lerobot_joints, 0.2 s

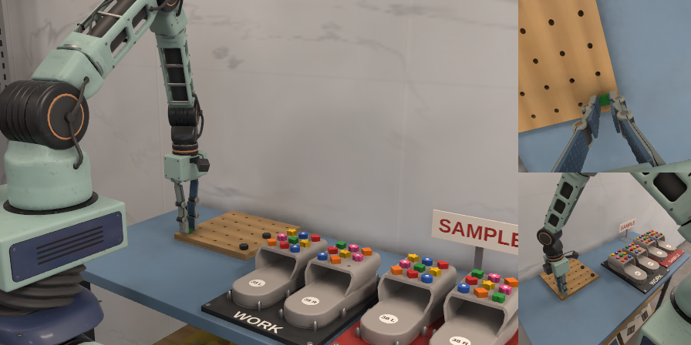R joints -7 49 14 102 -21 32 124, 499 156 41, -1 0 -100, -100 -2 1, 17. Torso joints 417. Base. Camera -497 -849 536, 76 60 -25, 61 -79 -1
{"j1.pos": -7.5, "j2.pos": 49.2, "j3.pos": 14.3, "j4.pos": 101.6, "j5.pos": -20.9, "j6.pos": 32.2, "j7.pos": 123.9, "grip.pos": 13, "t1.pos": 417.5, "forward.pos": 0.0, "left.pos": 0.0, "turn_left.pos": 0.0}

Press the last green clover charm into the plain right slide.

{"j1.pos": -7.4, "j2.pos": 49.2, "j3.pos": 14.3, "j4.pos": 101.6, "j5.pos": -20.9, "j6.pos": 32.2, "j7.pos": 123.9, "grip.pos": 6, "t1.pos": 417.5, "forward.pos": 0.1, "left.pos": 0.0, "turn_left.pos": 0.0}
